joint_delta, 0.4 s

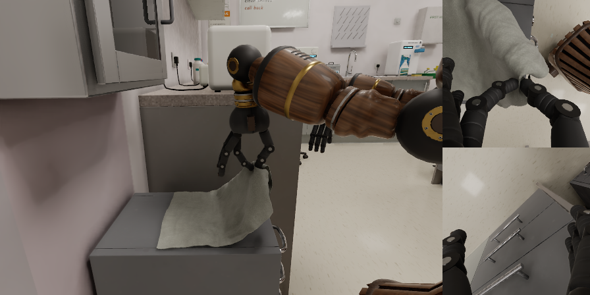R joints 3 0 99 0 -102 -90, 458 -237 698, 0 0 -100, 0 100 0, 126, tips 0 -75 145, 23 74 147, 0 74 147, -23 74 147. L joints 5 14 106 22 -111 48, 453 282 765, -3 -12 -99, -76 -65 10, 0, tips 0 13 145, 23 -81 144, 0 -4 147, -23 -78 145. Torso joints 738. Camera 140 748 977, 64 -71 -29, -75 -66 -1

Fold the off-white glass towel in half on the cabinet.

R500500499500500500500 L526507460495510494501t500492497i500500500m500513494r500500500
